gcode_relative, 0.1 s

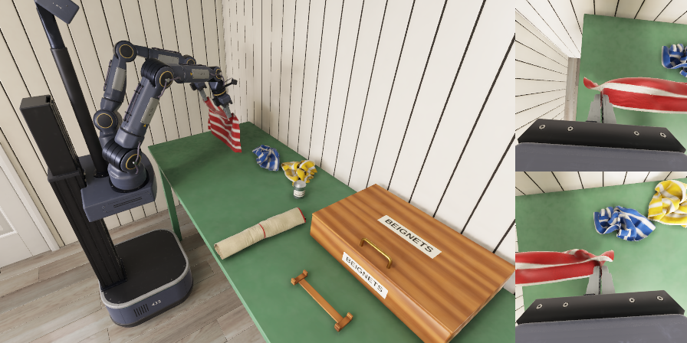R 597 -57 259, 31 1 -95, 1 -100 0, 3. L 594 251 259, 31 0 -95, 0 -100 0, 3. Base. Camera 19 -1288 794, 43 72 -55, 85 -52 -1

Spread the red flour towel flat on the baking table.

T1 G91 G1 X-5.7 Y0.1 Z-5.4 A0.1 B0.6 C0.1 S3.3
T2 G91 G1 X-6.0 Y0.0 Z-4.8 A0.0 B0.5 C0.0 S0.0
